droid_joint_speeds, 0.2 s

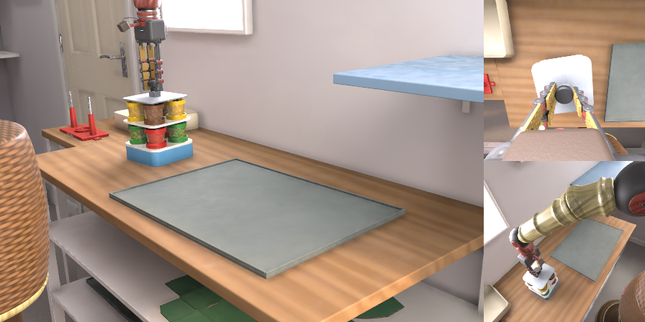R joints -21 26 26 75 0 52 20, 651 236 1023, 0 0 -100, 1 -100 0, 35. Torso joints 286. Base. Camera -173 -1149 1259, 61 74 -29, 76 -64 -4

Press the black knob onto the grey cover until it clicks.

[0.00, -0.02, 0.00, 0.02, 0.01, 0.00, 0.00, 0.51, 0.001, 0.000, 0.000, 0.00]
